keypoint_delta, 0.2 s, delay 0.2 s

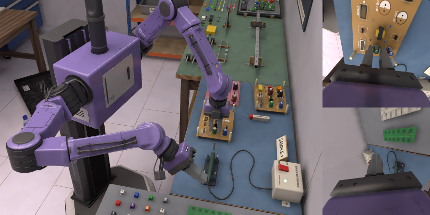R 116 795 705, 74 64 -18, -63 77 15, 0. L 207 904 1064, 0 100 0, 97 0 -22, 22. Base. Camera 1748, -1 60 80, 100 1 0

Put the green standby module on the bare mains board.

R500500500500500500500500501 L506461545500500500500500500
